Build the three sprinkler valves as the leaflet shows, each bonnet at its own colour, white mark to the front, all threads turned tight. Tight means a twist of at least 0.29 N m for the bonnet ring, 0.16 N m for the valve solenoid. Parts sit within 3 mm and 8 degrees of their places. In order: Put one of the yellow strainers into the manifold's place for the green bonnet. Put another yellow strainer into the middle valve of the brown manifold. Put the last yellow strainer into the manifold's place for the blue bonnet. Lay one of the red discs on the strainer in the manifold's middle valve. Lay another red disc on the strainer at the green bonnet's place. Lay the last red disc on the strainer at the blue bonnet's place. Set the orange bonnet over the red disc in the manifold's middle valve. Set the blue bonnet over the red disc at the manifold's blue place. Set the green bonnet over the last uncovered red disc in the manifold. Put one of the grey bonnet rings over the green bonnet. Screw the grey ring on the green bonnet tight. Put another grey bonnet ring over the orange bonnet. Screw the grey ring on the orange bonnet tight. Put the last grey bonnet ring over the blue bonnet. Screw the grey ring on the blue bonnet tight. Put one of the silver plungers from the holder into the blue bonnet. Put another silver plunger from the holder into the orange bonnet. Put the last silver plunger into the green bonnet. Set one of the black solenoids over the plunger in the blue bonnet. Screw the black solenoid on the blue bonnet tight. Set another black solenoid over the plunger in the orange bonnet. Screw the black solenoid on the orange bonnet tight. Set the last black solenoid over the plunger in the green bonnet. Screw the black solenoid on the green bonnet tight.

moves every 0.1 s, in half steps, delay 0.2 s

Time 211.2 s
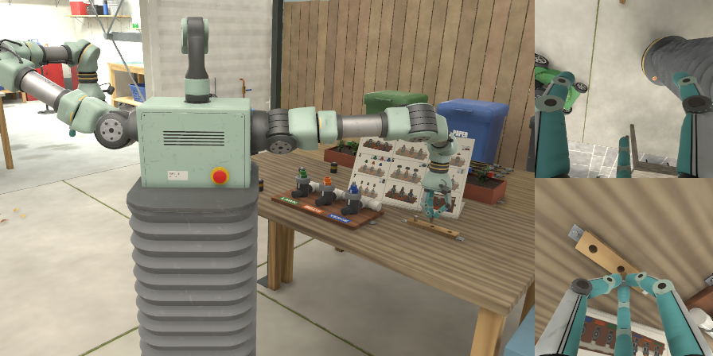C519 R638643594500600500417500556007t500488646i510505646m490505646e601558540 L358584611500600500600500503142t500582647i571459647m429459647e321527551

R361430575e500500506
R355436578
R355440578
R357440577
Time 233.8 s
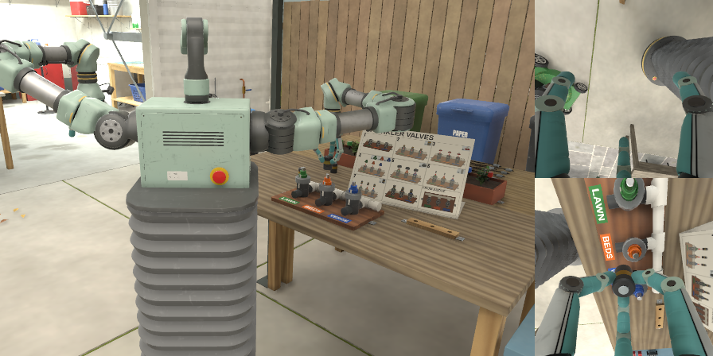C519 R562610627499600501596500527025t500479645i518510645m483509645e599562563 L357584611500600500600500503142t500582647i571459647m429459647e321527551

R567546465500412497500
R533548482500426497500
R514538492501444499500
R503520497500466500500
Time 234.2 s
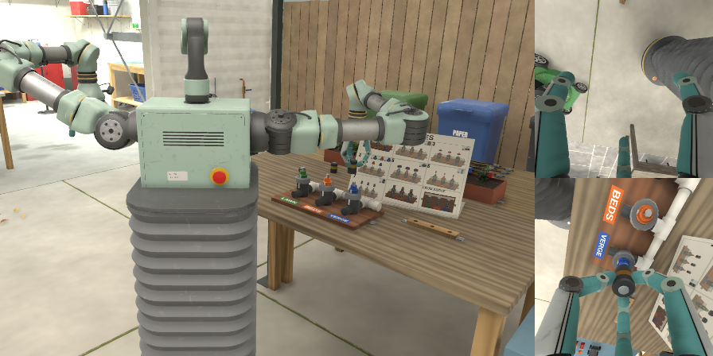C519 R578615618500600500570500571025t500479645i518510645m483509645e601567552 L358584611500600500600500503142t500582647i571459647m429459647e321527551

R500508497500484500500
hold
R499498499
hold
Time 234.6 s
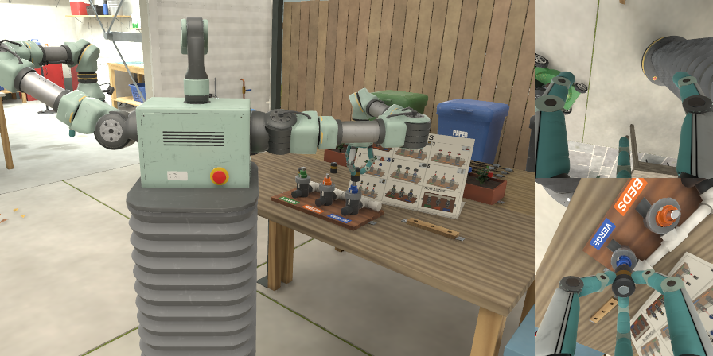C519 R579619618500600500555500584025t500479645i518510645m483509645e601568551 L357584611500600500600500503142t500582647i571459647m429459647e321527551

R499498499
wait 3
Ri475484483m525487484
R497496497
hold
hold
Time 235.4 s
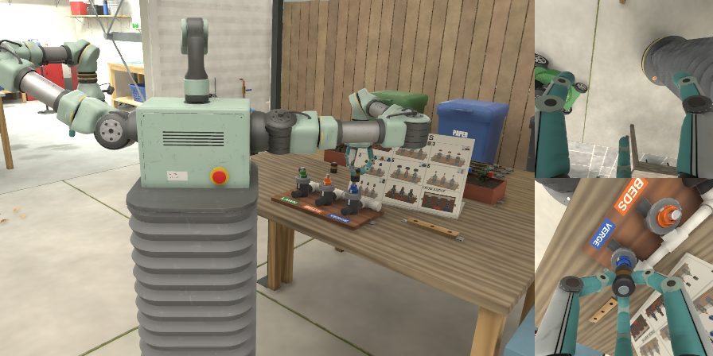C519 R579619618500600500555500584025t500479645i518510645m483510645e601568551 L357584611500600500600500503142t500582647i571459647m429459647e321527551

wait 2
R497500500
R494502500
R494508500
R496510499
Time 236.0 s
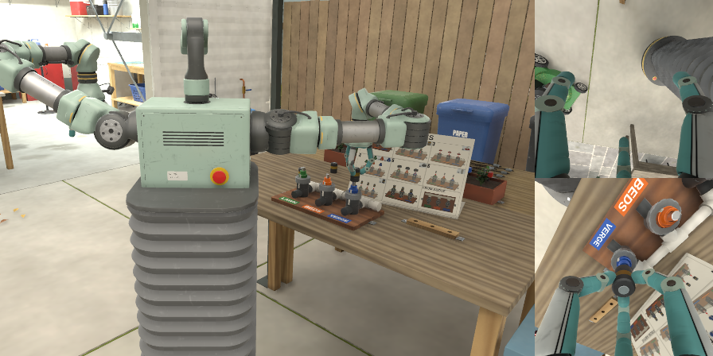C519 R579619618500600500555500583025t500479645i518510645m483510645e601568552 L357584611500600500600500503142t500582647i571459647m429459647e321527551

R499512499
R500510497
R500510497
R500510497
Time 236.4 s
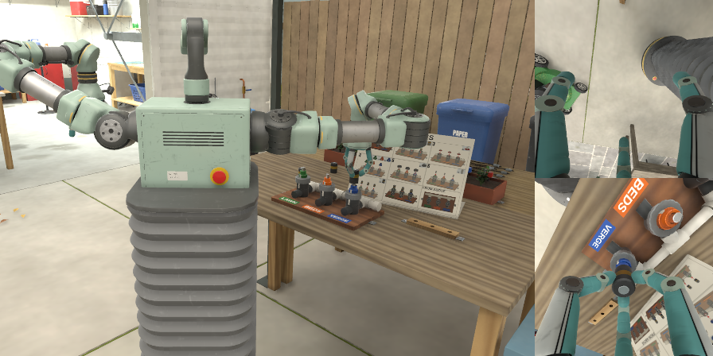C519 R578621618500600500555500584025t500479645i518510645m483510645e601568552 L357584611500600500600500503142t500582647i571459647m429459647e321527551

R500512497
R500512497
R499512499
R499510499
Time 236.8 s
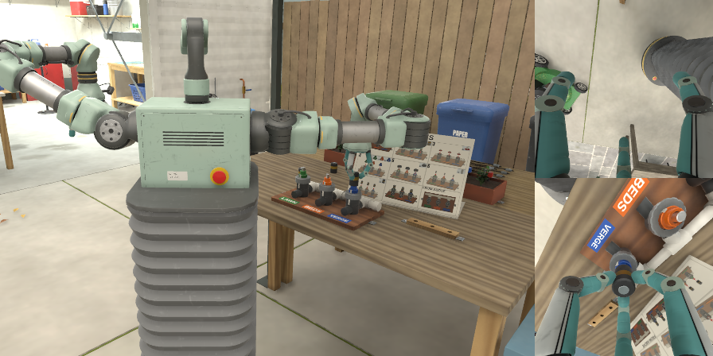C519 R579624618500600500555500584025t500479645i518510645m483510645e601568551 L357584611500600500600500503142t500582647i571459647m429459647e321527551

R499506499
hold
hold
hold
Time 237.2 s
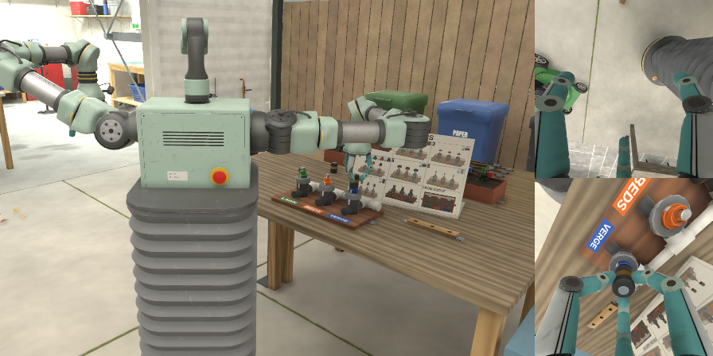C519 R579625618500600500555500583025t500479645i518510645m483510645e601568551 L358584611500600500600500503142t500582647i571459647m429459647e321527551

R497502497500548500500
R497502497500598500500
R497502497500638500500
R499502499500650500500
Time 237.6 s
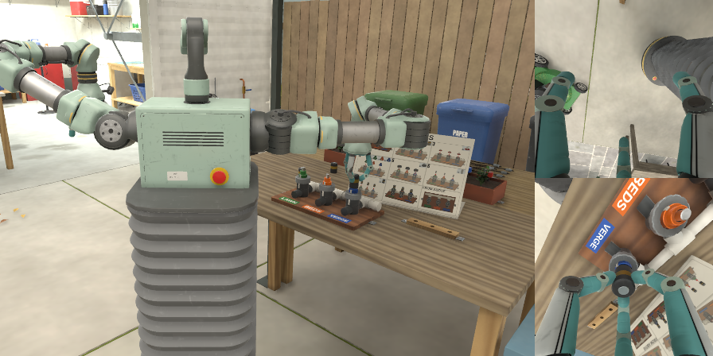C519 R579625618500600500564500576025t500479645i518510645m483510645e601568551 L357584611500600500600500503142t500582647i571459647m429459647e321527551

R499502499500652500500
R497502500500652500500
R497502500500652500500
R497502500500652500500
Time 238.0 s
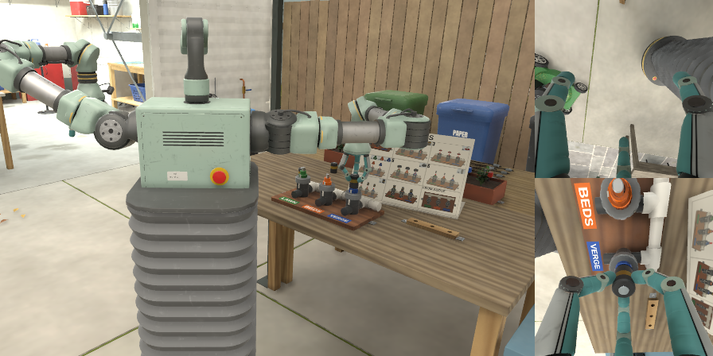C519 R579625618500600500600500503025t500479645i518510645m483510645e601568551 L357584611500600500600500503142t500582647i571459647m429459647e321527551

R497502500500654500500m524485484
R497502500500654500500
R500502500500654500500
R500502500500652500500
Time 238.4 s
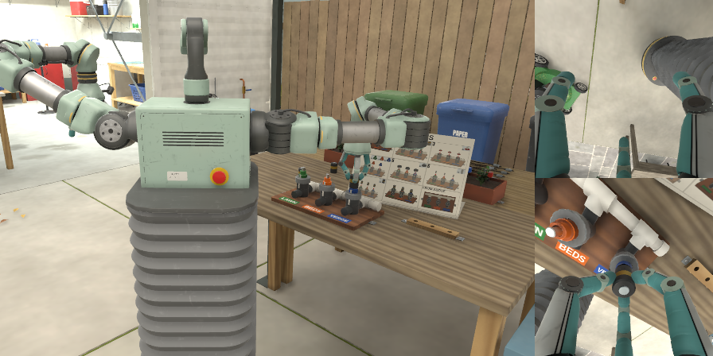C519 R579625618500600500566500425025t500479645i518510645m483510645e601568551 L357584611500600500600500503142t500582647i571459647m429459647e321527551

R500502500500652500500
R500502500500652500500
R500502500500654500500
R500502500501654501500
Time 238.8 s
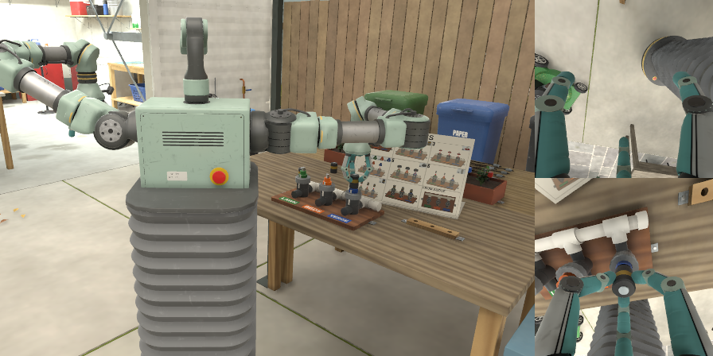C519 R579625618500600500485500401025t500479645i518510645m483510645e601568552 L357584611500600500600500503142t500582647i571459647m429459647e321527551

R500502500500654500500
R500502500500654500500
R500502500500652500500
R500502500500652500500
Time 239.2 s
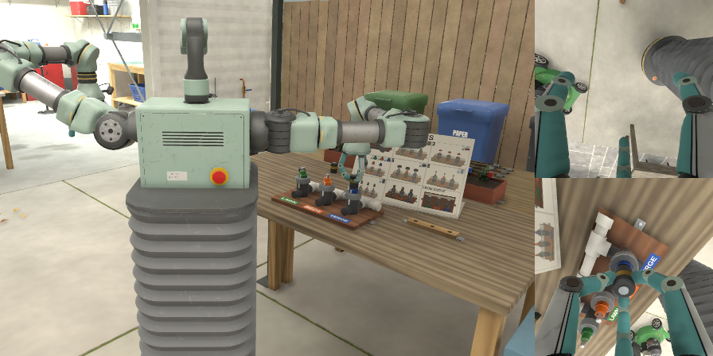C519 R578625618500600500414500448025t500479645i518510645m483510645e601568552 L357584611500600500600500503142t500582647i571459647m429459647e321527551

R500502497500652500500
R500502497500644500500t500515493i480488488m518489489
R500502497500600500500t500505498i493496497m507496497
R500502497500540500500t500499500i501500500m500501500
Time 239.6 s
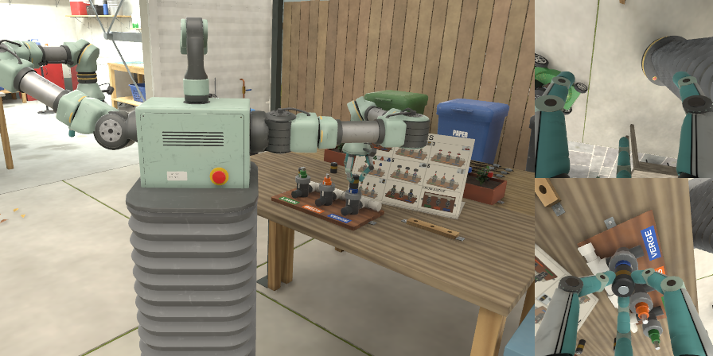C519 R578626618500600500405500532025t500478645i518509645m483509645e601568552 L357584611500600500600500503142t500582647i571459647m429459647e321527551

R500502497500462500500t500498500i502501500m498501500
R500502497500402500500t500497500i502502500m497502500
R500502497500364500500i502501500
R500498497500350500500i502501500
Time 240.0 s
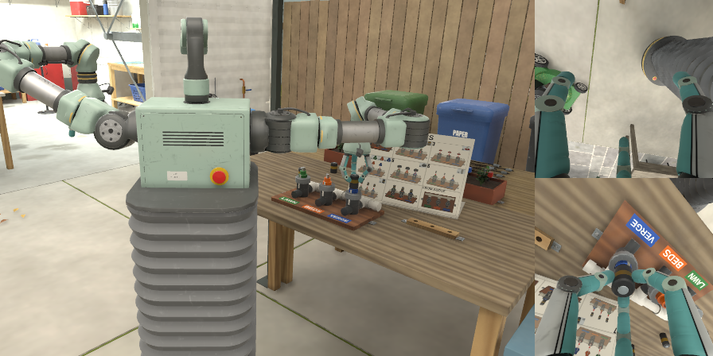C519 R578626618500600500412500548030t500476645i520511645m481510645e601568552 L357584611500600500600500503142t500582647i571459647m429459647e321527551

R499498496500346500500t500501500
R499496499500344500500t500499500i502501500m498502500
R499498499500344500500t500498501i503502501m496502501
R499498499500344500500t500497501i503502501m496502501
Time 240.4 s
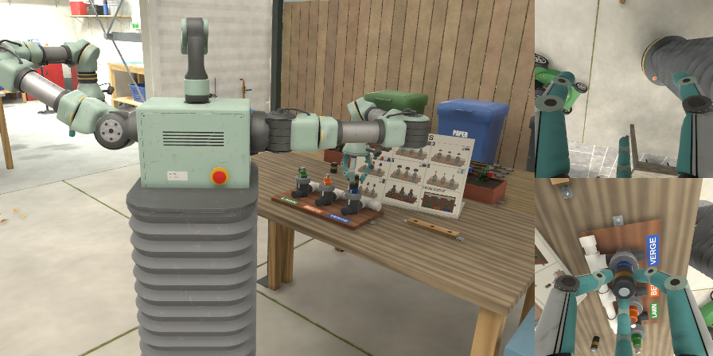C519 R579626618500600500406500466033t500475645i522512645m479512645e601568551 L357584611500600500600500503142t500582647i571459647m429459647e321527551

R499498499501344501500t500497501i502502501m497502501
R500498497501344501500
R500496497501344501500m499501501
R500496497501346499500
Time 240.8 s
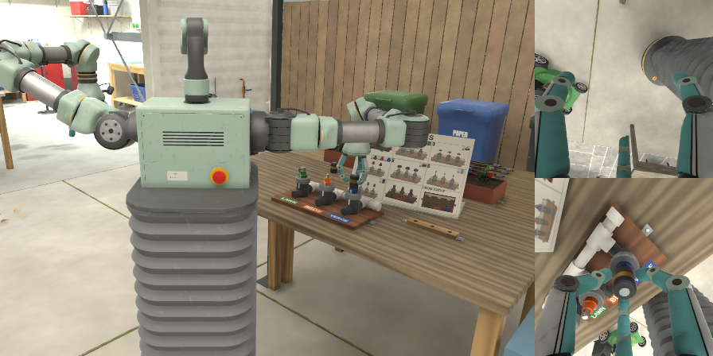C519 R578626618500600500469500405041t500472646i525514646m476514646e601568551 L357584611500600500600500503142t500582647i571459647m429459647e321527551

R499496499501346499500
R499498499501346499500i501501500
R499498499500344500500
R499498499500344500500
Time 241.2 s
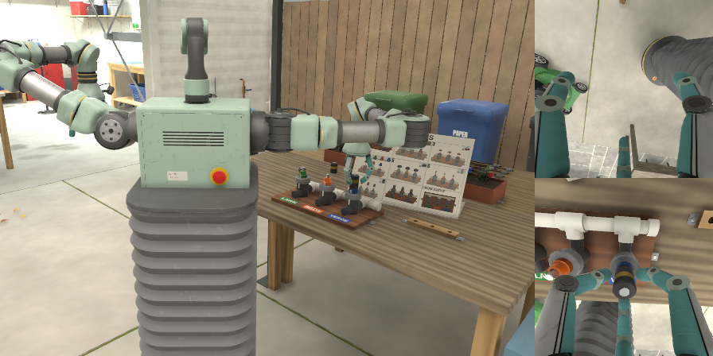C519 R578626618500600500554500416042t500471646i525514646m475515647e601568551 L357584611500600500600500503142t500582647i571459647m429459647e321527551

R500498497500344500500
R499498496500344500500
R500496497500344500500
R499496499500348500500
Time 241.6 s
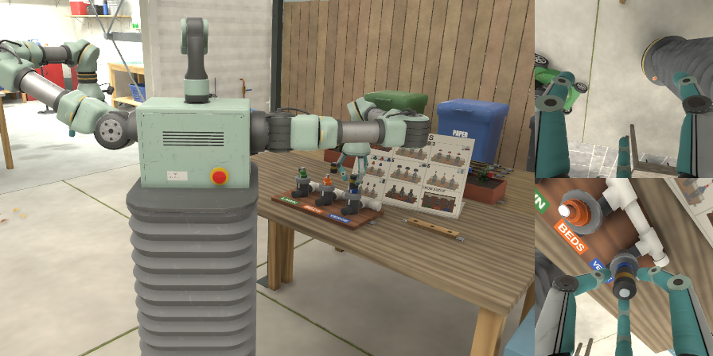C519 R578626618500600500599500490043t500471646i526515646m475515647e601568551 L357584611500600500600500503142t500582647i571459647m429459647e321527551

R499498499500368500500
R499498499500392500500t500503500i497498500m504498500
R500498497500426500500t500511500i490494500m510494500
R500496497500456500500
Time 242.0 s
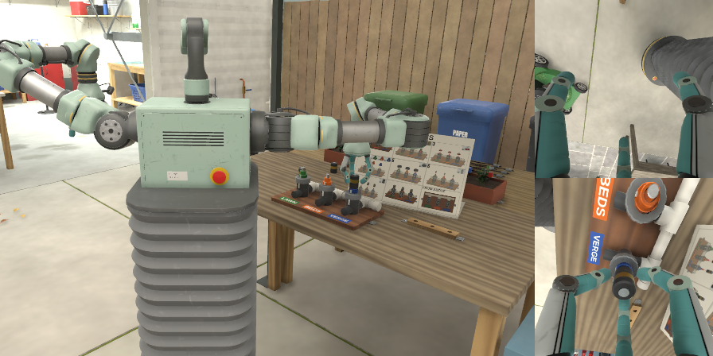C519 R578626618500600500574500567043t500471646i526515646m475515647e601568551 L357584611500600500600500503142t500582647i571459647m429459647e321527551

R500496497500480500500t500503499i496498498m505497498
Rt500508495i488493493m514492492
R499498499t500515492i481489488m522488486
Rm521488488
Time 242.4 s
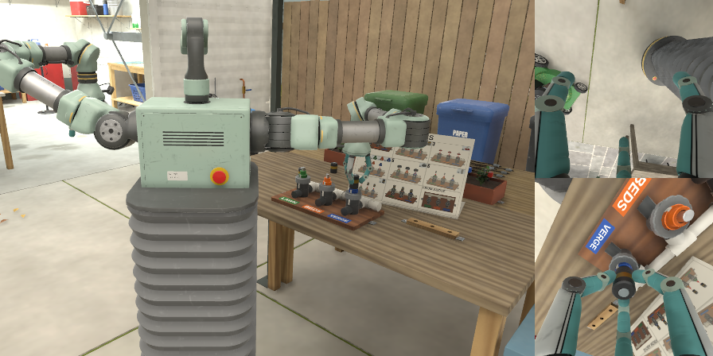C519 R578626618500600500554500584029t500478646i519511646m480511647e601568551 L357584611500600500600500503142t500582647i571459647m429459647e321527551

Rm520489489
Ri483490491
hold
hold
R496492499
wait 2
Rt500516492i480488488m523487486
Rt500518491i478487487m525486484
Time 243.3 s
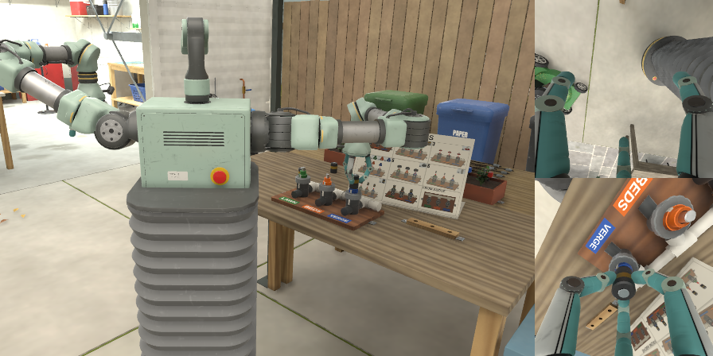C519 R579627618500600500554500584025t500480645i518510645m482510646e601568551 L358584611500600500600500503142t500582647i571459647m429459647e321527551

Rt500521489i475485484m528485481
hold
R496492499500526500500
R496492499500572500500
R496492499500616500500
R496492499500642500500
R496492499500652500500
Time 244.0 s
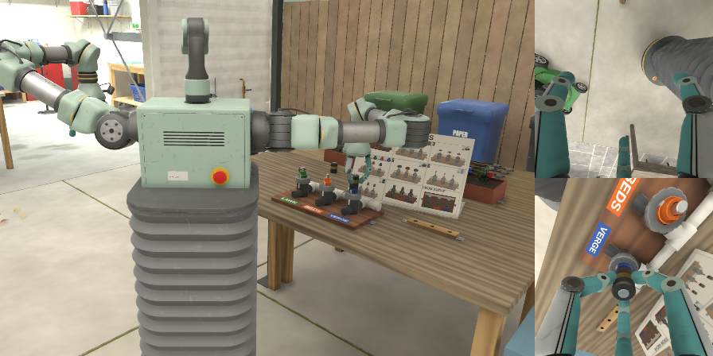C519 R579627618500600500577500564025t500480645i518510645m482510646e601568551 L358584611500600500600500503142t500582647i571459647m429459647e321527551

R496492499500654500500
R496492499500654500500
R496492499500652500500
R496492499500652500500
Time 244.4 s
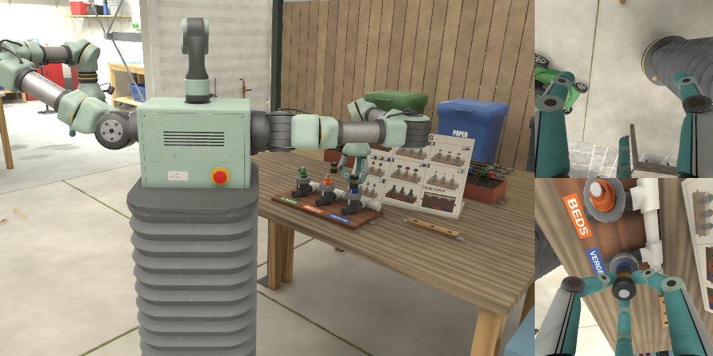C519 R579627618500600500598500483025t500480645i518510645m482511646e601568551 L358584611500600500600500503142t500582647i571459647m429459647e321527551

R496492499500654500500m527483481
R496492499500654500500
R496492499500654500500
R496492499500654500500
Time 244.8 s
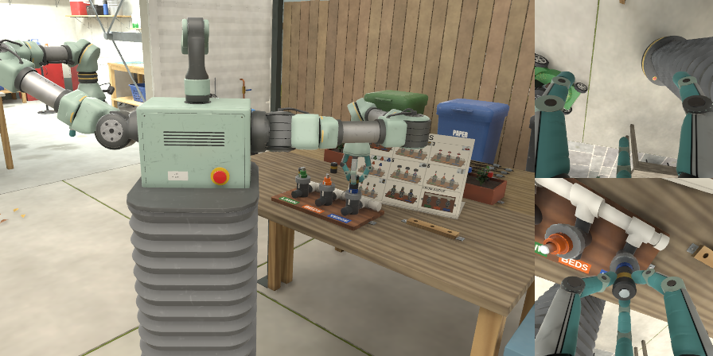C519 R579627618500600500550500413025t500480645i518510645m483511646e601568551 L358584611500600500600500503142t500582647i571459647m429459647e321527551

R496492499500654500500
R496492499500654500500
R496492499500654500500
R496492499500652500500i474486484m525483482
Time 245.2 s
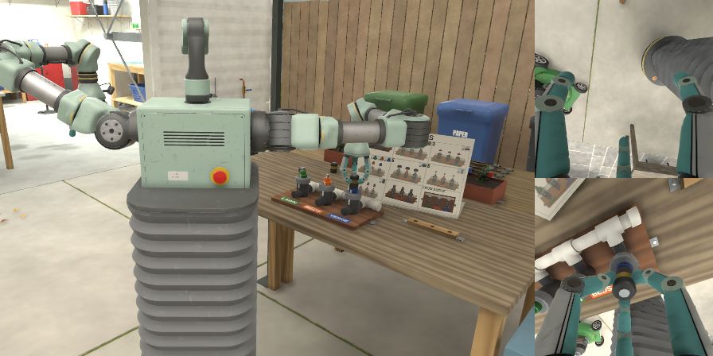C519 R579627618500600500465500406024t500480645i519510645m483511645e601568552 L358584611500600500600500503142t500582647i571459647m429459647e321527551

R496492499500652500500
R496492499500654500500
R496492499501654499500
R496492499501654499500
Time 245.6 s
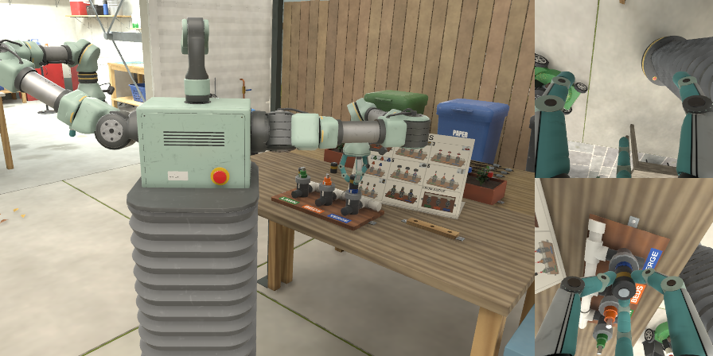C519 R579627618500600499406500466024t500480645i519509645m483510645e601568552 L358584611500600500600500503142t500582647i571459647m429459647e321527551

R496492499501654499500
R496492499500624500500t500511495i486493493m514491492
Rt500501500i500500501m501500500
R496492499500500500500t500499500i501501500m499501500
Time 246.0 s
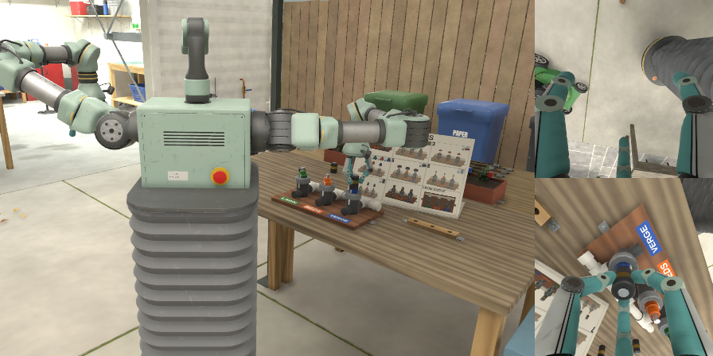C519 R578627618500600500413500549025t500479645i518509645m483510646e601568552 L358584611500600500600500503142t500582647i571459647m429459647e321527551

R497492497501428499500t500498500i502502500m498502500
R497494497503378500500t500498499i503502499m498502499
R499496499501354499500
R499498499500346500500t500499499i502501500m498501500
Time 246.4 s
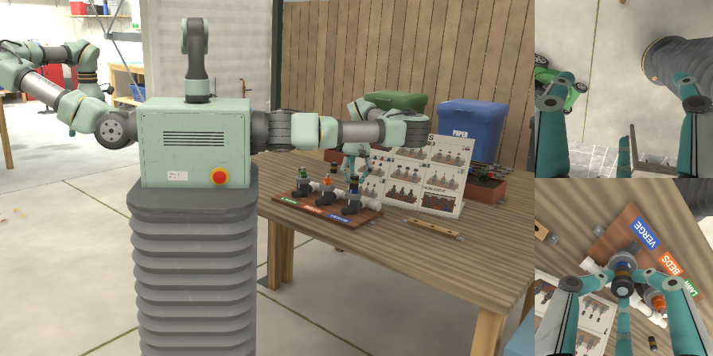C519 R578626618500600500404500529031t500475646i521511645m480511646e601568552 L357584611500600500600500503142t500582647i571459647m429459647e321527551

R500498497500344500500
R500498497500344500500
R500498497500346500500i501501500m498501500
R500498497500346500500t500498501i502502501m497502501
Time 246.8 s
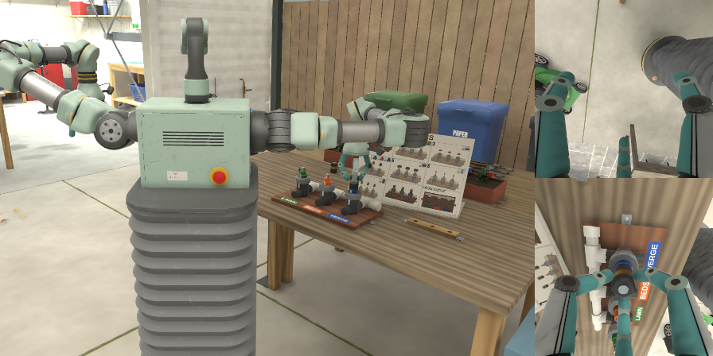C519 R578626618500600500417500444034t500474645i522512645m479512646e601568552 L357584611500600500600500503142t500582647i571459647m429459647e321527551

R500498497500344500500
R500498497500344500500t500498501m498501501
R499498499500344500500i501501501
R499498499501344501500
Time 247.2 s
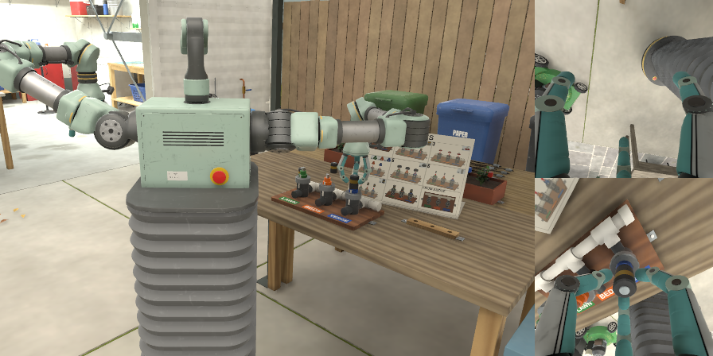C519 R578626618500600500492500400039t500472646i524513646m476514647e601568552 L357584611500600500600500503142t500582647i571459647m429459647e321527551

R499496499501344501500m499500500
R500496497501344501500
R500496497501346499500
R499498496501346499500
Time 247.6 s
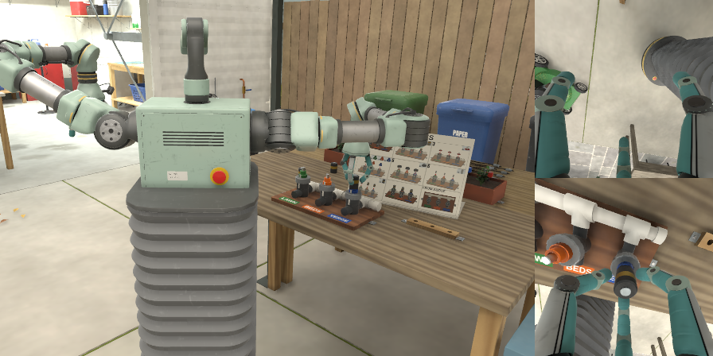C519 R578626618500600500573500431040t500472646i525514647m475514647e601568552 L357584611500600500600500503142t500582647i571459647m429459647e321527551

R499498499500346500500
R500498497500344500500
R499498499500344500500
R500498497500356500500
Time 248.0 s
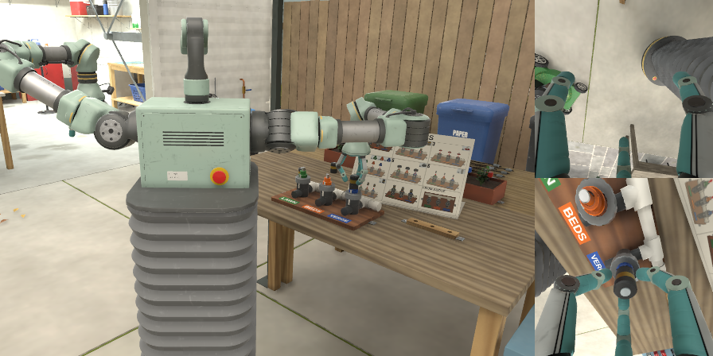C519 R578626618500600500599500513041t500472646i525514647m475514647e601568552 L357584611500600500600500503142t500582647i571459647m429459647e321527551

R500498497500378500500
R500496497500410500500t500507500i492496500m508496500
R499496499500442500500t500502500i496498499m504498499
R499496499500468500500t500510496i486492494m514492494
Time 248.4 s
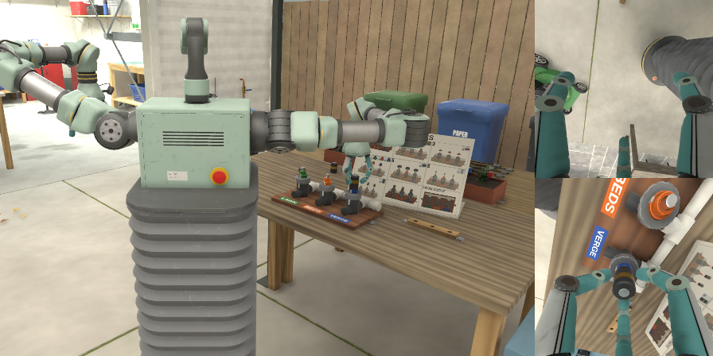C519 R578626618500600500564500577038t500473646i524513647m476514647e601568551 L357584611500600500600500503142t500582647i571459647m429459647e321527551

R499498499t500504501i495497500m501500500
Rt500503501i502501501m500501500
Rt500503499i493497498m509496497
Rt500513493i481490489m521489489
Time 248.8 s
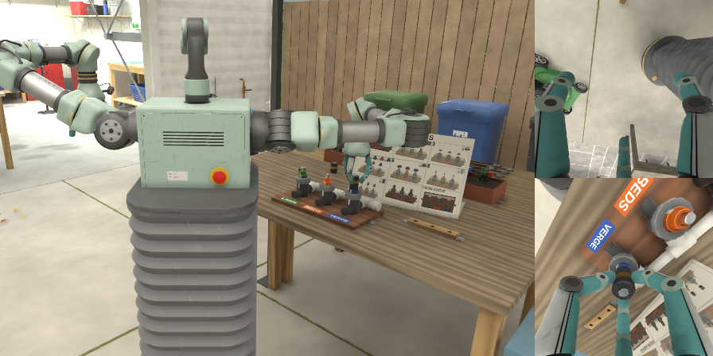C519 R578626618500600500552500585029t500478647i519511647m479511647e601568552 L357584611500600500600500503142t500582647i571459647m429459647e321527551

Rt500517490i475486484m527485484
Rt500513494i481489489m522488488
Rt500513494i481490489
Ri480490489m522489488
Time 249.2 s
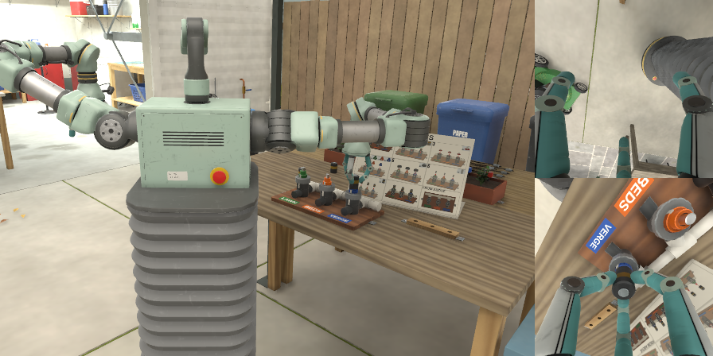C519 R578626618500600500552500585026t500480645i518509645m480510646e601568552 L357584611500600500600500503142t500582647i571459647m429459647e321527551

R500498497t500514493i480490488
Ri479490488m523488487
Ri478490487
Rt500515492i478489487m524488486
Ri477489486
Rt500516492m525487485
R499498499500508500500i476488485m526487484
R499498499500548500500t500517492i475488485m526486484
R499498499500596500500t500517491i475488484m527486483
R499498499500634500500t500518491i474488484
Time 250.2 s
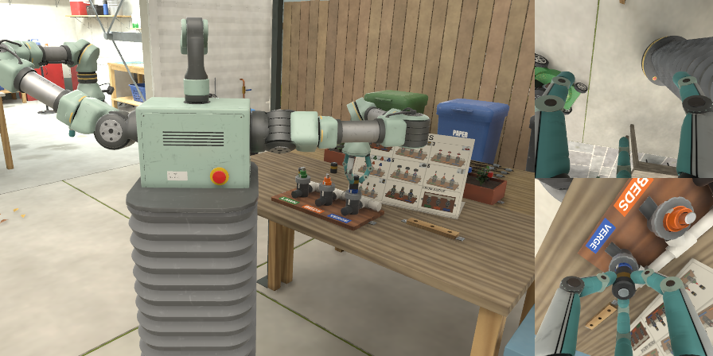C519 R578626618500600500558500582025t500480645i517509645m481510646e601568552 L357584611500600500600500503142t500582647i571459647m429459647e321527551

R500498497500648500500i474488483
R499498496500652500500t500518490i473487482m528485482
R499498496500652500500t500519490m529485481
R499498496500652500500
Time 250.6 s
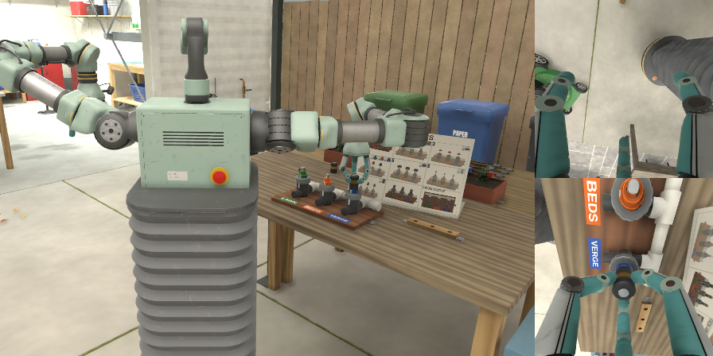C519 R578627618500600500599500516025t500480645i517509645m481511646e601568552 L357584611500600500600500503142t500582647i571459647m429459647e321527551

R499498496500652500500
R497498497500652500500
R496498496500654500500
R496498496500654500500
